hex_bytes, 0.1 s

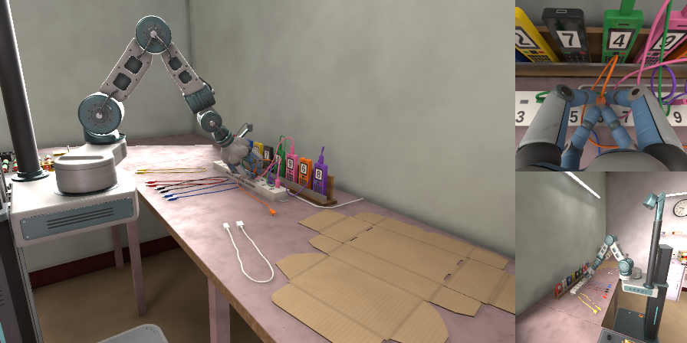R -16 367 1171, 53 78 33, -6 43 -90, 18, tips 0 -23 157, 22 0 156, 0 14 153, -14 0 153. Base. Camera 416, 0 30 95, 100 -1 0

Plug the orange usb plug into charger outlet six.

7E58197A7800800800C508007ED8018008008008008228057EA800806800800800
